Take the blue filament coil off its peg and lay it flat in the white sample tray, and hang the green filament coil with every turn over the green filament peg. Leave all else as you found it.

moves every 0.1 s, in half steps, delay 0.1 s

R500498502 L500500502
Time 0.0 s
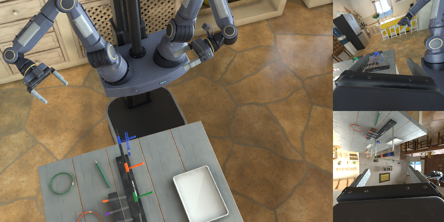C558 R387836478575536445556508582110e395780557 L512816503412524460471539587110e543781599

B501503501
B504510503
B509521505
B513531508
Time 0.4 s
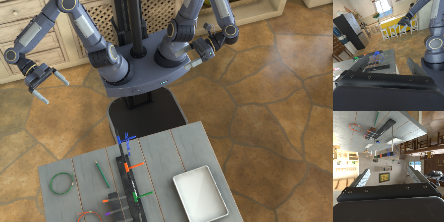C558 R390836478576536446555508583110e397780557 L514816503412524459470539587110e545781599

B517540510
B520548512
R502500500 B523554514
B524558515
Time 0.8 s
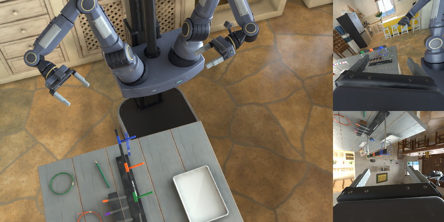C558 R414836476577536448553508585110e416780556 L538816505413524456467539586110e562781602

B525561516
B525560516
B525562516
B524559515
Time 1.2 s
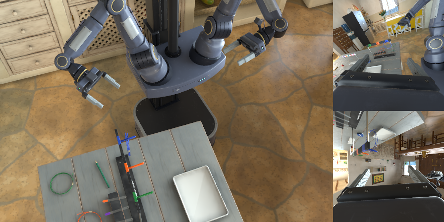C558 R447836473580536452549508587110e445780553 L569816509415524452463539585110e589781606

B522553513
B520547512
B516537510
B512529508
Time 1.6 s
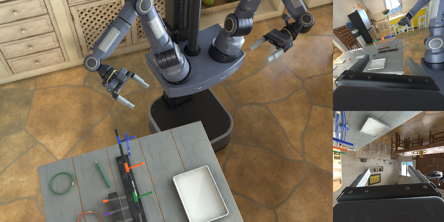C558 R476836473582536455545508589110e471780553 L597816513417524449460539583110e613781612

B508519505
hold
hold
hold
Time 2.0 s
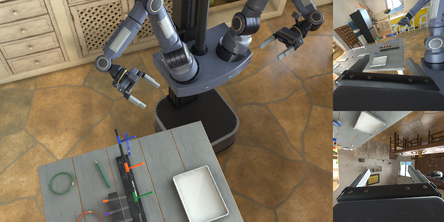C558 R485836473582536456544509589110e482780553 L605816515418523448459539582110e622781614

hold
hold
hold
hold
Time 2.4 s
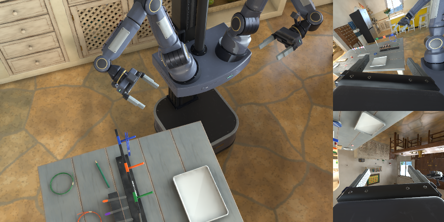C558 R484836473582536456544508589110e481780552 L604816515418524448459539583110e622781614

R500508496490506508460
R500516490478514518460
R498524484468520530460
R496530480464524540500
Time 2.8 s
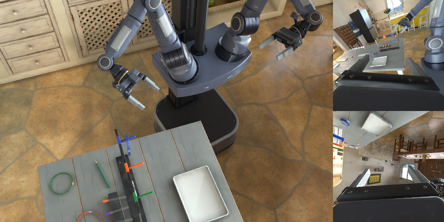C558 R484838471576538447549522585110e481781557 L604816515418524448459539583110e622781614

R496534480464528546460
R494536480467528552460
R490538478473528558460
R488540478477528560500
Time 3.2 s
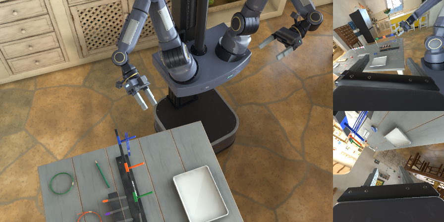C558 R483846467548544424548559565053e482784573 L604816515418524448459539583110e622781614

R488540478483526562500
R486538480491524564500
R484540482499524564500
R482540482505524562500
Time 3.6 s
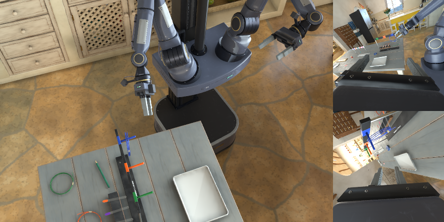C558 R480855462511550414525582551035e481787580 L604816515418524448459539583110e622781614

R482538480513522562500
R480536478519522562500
R478538480527522560500e531466386
R476536480533520554500e507484382
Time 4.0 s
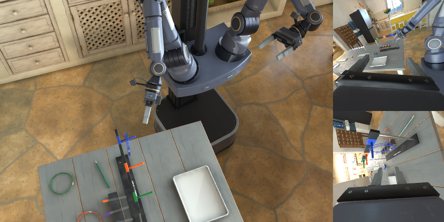C558 R476863457473556422496581559035e484781566 L604816515418524448459539582110e622781614

R472536480540518548500
R472532480540516540500
R476528482536514530500
R482520484526510520500
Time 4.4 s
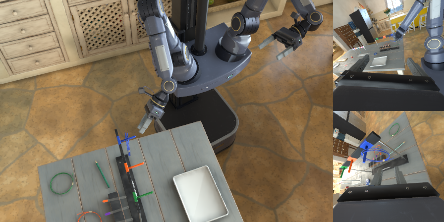C558 R470871453444562444481556581035e484780541 L604816515418524448459539582110e622781614

R490510492514504510500
hold
R498498502500500500500
hold
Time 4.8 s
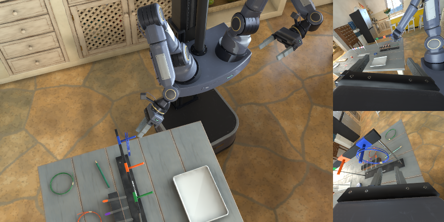C558 R469873451439563452480547586035e484781532 L604816515418524448459539583110e622781614

hold
R500498502
hold
R500496502
R500496504
hold
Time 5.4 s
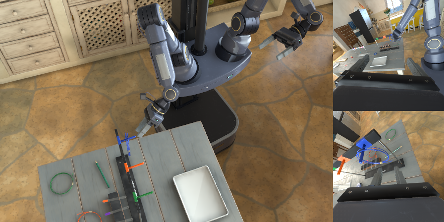C558 R469873451439563452480547586035e484781532 L604816515418524448459539583110e622781614

R498498502
hold
hold
R492500500
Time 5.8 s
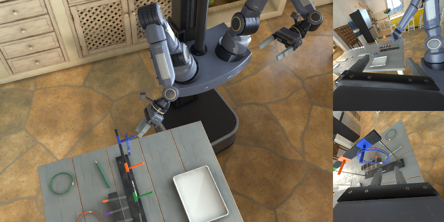C558 R468872451439563452480547586035e484781532 L604816515418524448459539583110e622781614

R482504496
R472508492
R466510490
R464510490
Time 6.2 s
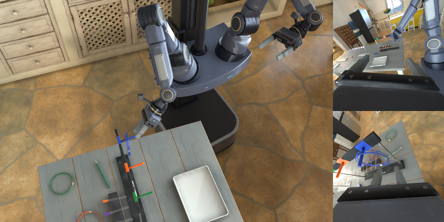C558 R465873450439563452480547586035e484781531 L604816515418524448459539583110e622781614

R466510490
R470508492
R478506496
R488502498498500500500
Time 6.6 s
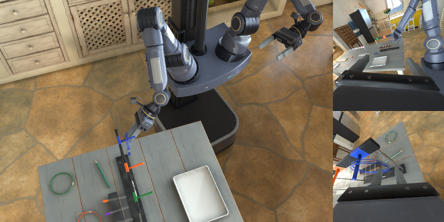C558 R458876447439563452480547586035e484782529 L604816515418524448459539583110e622781614

hold
hold
R500498502500500502465
hold
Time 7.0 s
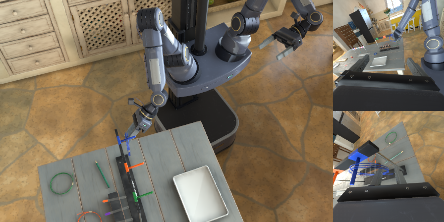C558 R456876447439562451480547586035e484782528 L604816515418524448459539583110e622781614

R500500502500500500500
hold
hold
hold
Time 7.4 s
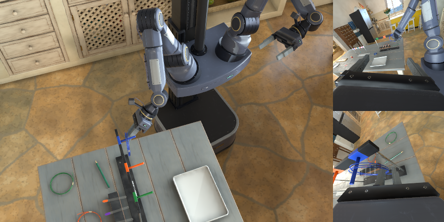C558 R456876447438562452480547586011e484782528 L604816515418524448459539583110e622781614

hold
hold
R510488506
R520478508
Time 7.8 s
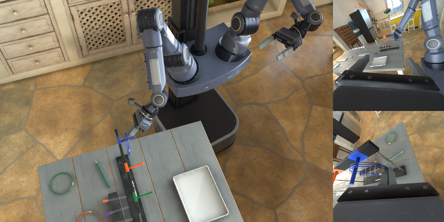C558 R456876447438562452480547586001e484782528 L604816515418524448459539583110e622781614

R536474514
R552474519
R566476525
R570480525
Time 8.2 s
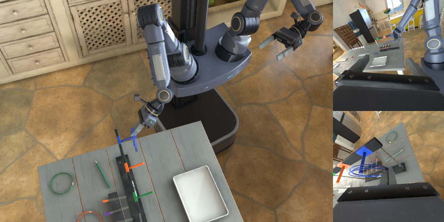C558 R464872449439562451480547586001e484781532 L604816515418524448459539583110e622781614

R562486523500500498500
R546492516
R526496510
hold
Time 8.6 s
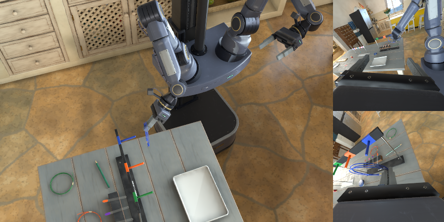C558 R477868453439563451480547586001e484781534 L604816515418524448459539583110e622781614

hold
hold
hold
hold
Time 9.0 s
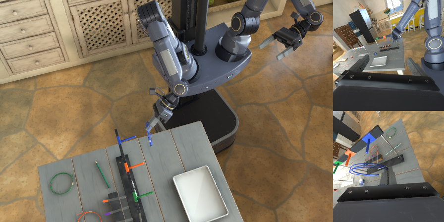C558 R478868454439563451480547586001e484781534 L604816515418524448459539583110e622781614

hold
hold
R518506490490506490500
R540512476480514480500
R562520461470522468500
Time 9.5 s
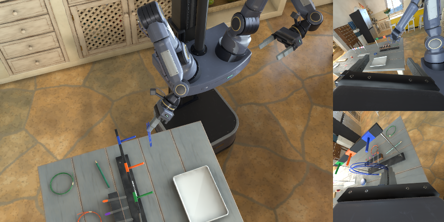C558 R481869452441563450485552584001e485781533 L604816515418524448459539583110e622781614

R574524453464528460500
R581528447462532454500
R581528443462534452500
R579530441464536450500
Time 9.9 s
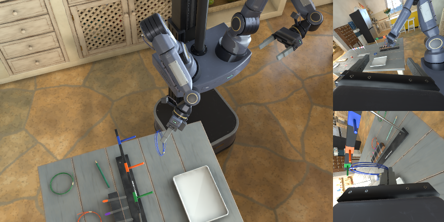C558 R497875441449566446521571567001e488784520 L604816514418524448459539583110e622781614

R581534437467536448500
R577534437468536450500e523536432
R577536435471536448500
R573538437473538448500
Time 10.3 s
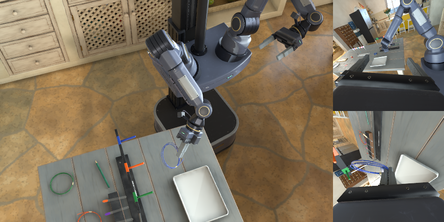C558 R514883427459570442563568537001e493791504 L604816515418524448459539582110e622781614

R573540435475540446500
R573542433477540446500
R571542435479540446500
R569544435483540446500
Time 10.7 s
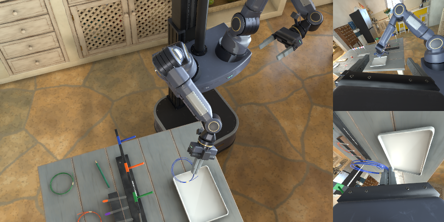C558 R530892412469573439591540503001e500800491 L604816515418524448459539582110e622781614

R567548435484538450500
R559554443488532458500
R548556454492524468500
R530558468494514480500
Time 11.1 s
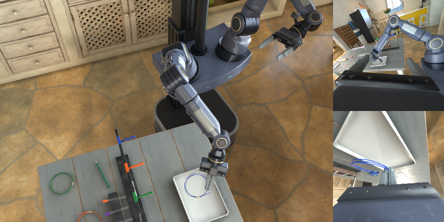C558 R543904398479576439597507475001e507813479 L604816514418524448459539583110e622781614

R514554484496506492500
R506544494
R502532500
R498516502
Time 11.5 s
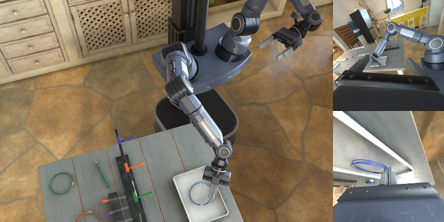C558 R547915395480576438595500470001e512822474 L604816515418524448459539583110e622781614

R498504502
hold
hold
R498498502500500500523
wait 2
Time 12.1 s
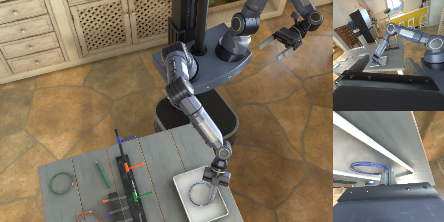C558 R547916395480576438595500470001e512823473 L604816515418524448459539583110e622781614

hold
hold
hold
hold
hold
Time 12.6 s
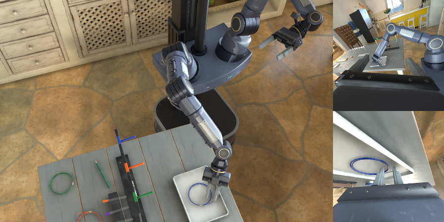C558 R547916395480576438595500470024e512823473 L604816515418524448459539583110e622781614

R498482504
R492464512500500500510
R480446528
R466434548
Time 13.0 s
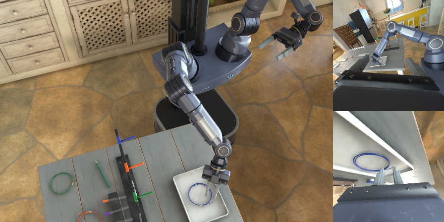C558 R546911396481576438595500470024e511821475 L604816514418524448459539583110e622781614

R449428566e446426549
R437430579e439424563
R427430585e439422577
R425436585498502500500e445428585
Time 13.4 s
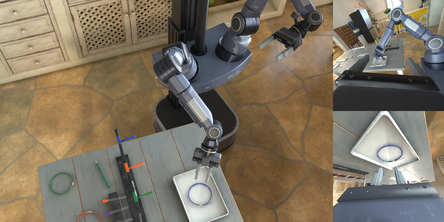C558 R534896411481576438596500470034e500805486 L604816515418524448459539583110e622781614

R419438585
R415442585
R411448583
R407452581
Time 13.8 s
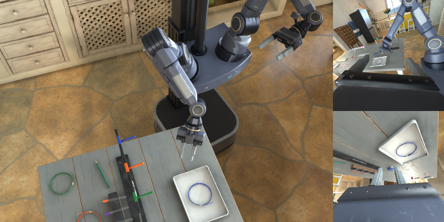C558 R517884429480575437595500470034e489790507 L604816515418524448459539583110e622781614

R403456577500502502500
R401460573
R395466571
R389472567
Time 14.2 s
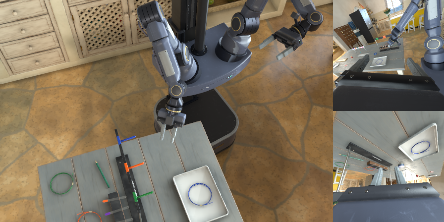C558 R496875446479575437595500469034e484781534 L604816515418524448459539583110e622781614

R387480561
R385486553
R388492543498502500500
R396498535
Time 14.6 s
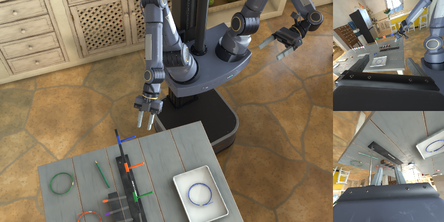C558 R472871458479575437595500469034e487779556 L604816515418524448459539583110e622781614

R398504527500500502500
R398510521
R396514515
R396520507500502502500
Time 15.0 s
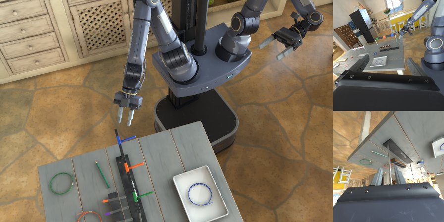C558 R450872463479574436595500469034e479782562 L604816515418524448459539583110e622781614

R398526499
R398532489
R398538477
R398544465500502502500
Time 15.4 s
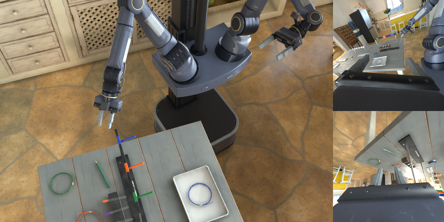C558 R428878462479574436595500468034e463790562 L604816515418524448459539583110e622781614

R400550449
R409556435e425572437
R421558423e435574427
R433554413498502502500e447576421
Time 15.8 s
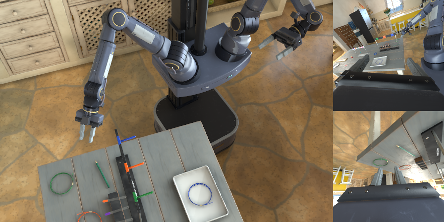C558 R408890450479574436595500468034e445806553 L604816515418524448459539582110e622781614

R443554403e455582414
R453552396e467586408
R465548392
R475544396
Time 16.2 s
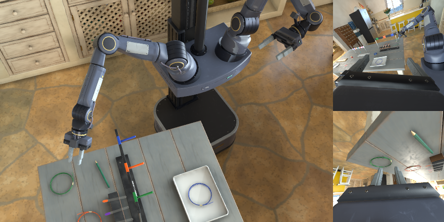C558 R396903428479574436595500468034e434824535 L604816515418524448459539582110e622781614

R483540408498504502500
R489534434
R494526460
R494518482
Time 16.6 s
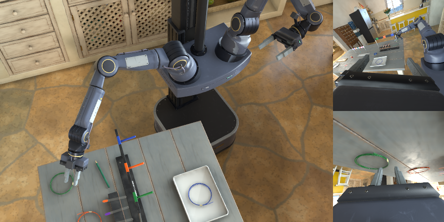C558 R393913410478573436594500467034e434841517 L604816514418524448459539583110e622781614

hold
R498498502
hold
hold
hold
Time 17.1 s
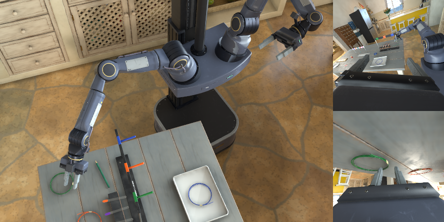C558 R393914408477573436594500466034e434845514 L604816514418524448459539583110e622781614

hold
R502496502
R502494504
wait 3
R500504502
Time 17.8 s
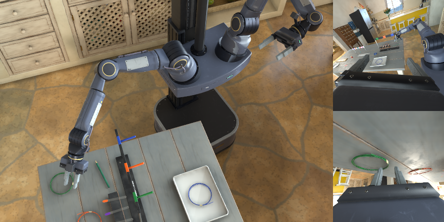C558 R393914409477573436594500466034e434844515 L604816514418524448459539583110e622781614

R500512502
R502514502
R502512502500500498500
R502506502
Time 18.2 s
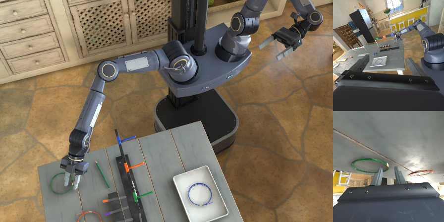C558 R393917409477573436594500466034e434846515 L604816514418524448459539583110e622781614

hold
R500498502
R500498502500500500466
hold
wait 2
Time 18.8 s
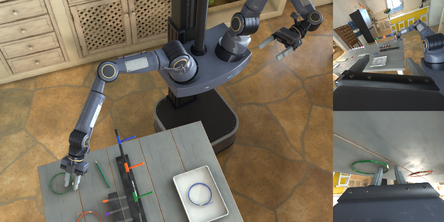C558 R393917408478573436594499466029e434847514 L604816514418524448459539583110e622781614

hold
hold
hold
hold
R502486504
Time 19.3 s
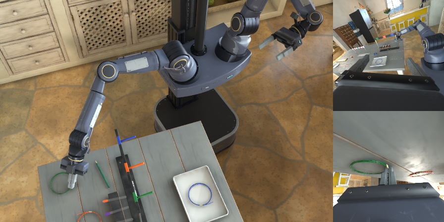C558 R393917408477573436594499466001e434847514 L604816514418524448459539583110e622781614

R502472508e502476506
R504460510e502468508
R504454512e502466512
R504456510e502470512
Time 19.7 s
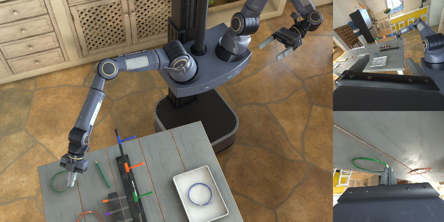C558 R393913410477573436594499466001e434843516 L604816514418524448459539583110e622781614

R504468508e502480510
R502482504e502490504
hold
hold
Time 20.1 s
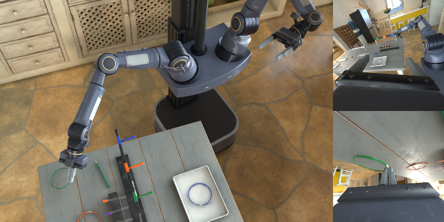C558 R394906411477573436594499466001e434838518 L604816514418524448459539583110e622781614

hold
hold
hold
hold
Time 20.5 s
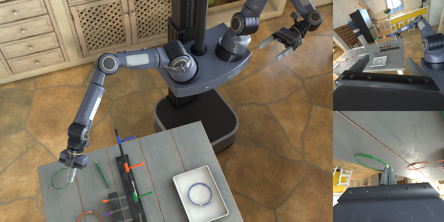C558 R394906411477573436594499466001e434838518 L604816514418524448459539583110e622781614

hold
hold
hold
hold
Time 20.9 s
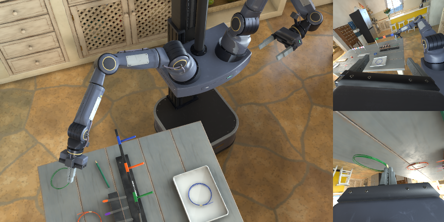C558 R394906411477573436594499466001e434838518 L604816514418524448459539583110e622781614

hold
R502472516502492510500
R504442528506484522500
R508412540512478532500
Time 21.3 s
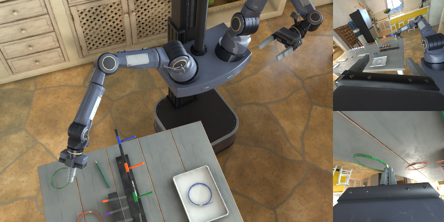C558 R394905412477573436595502468001e434836519 L604816514418524448459539583110e622781614

R514396548516474538500e530406540
R519388552518470542500e540400542
R527382552520468544500e548402546
R536384550522468542500e556408543
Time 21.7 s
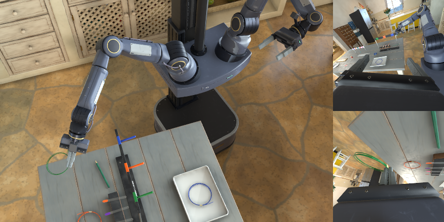C558 R396884421469572438594531488001e440817528 L604816514418524448459539583110e622781614

R546386548526468544500
R556392543526470542500
R564394539526470540500
R562414531524474532500
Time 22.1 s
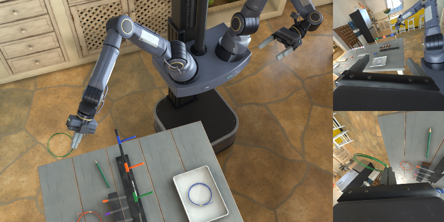C558 R406859431459571443579559517001e455797536 L604816514418524448459539583110e622781614

R558434523522480526500e578448509
R554442519520482524500
R550452517520482522500e568466505
R550462513520484520500e532484510
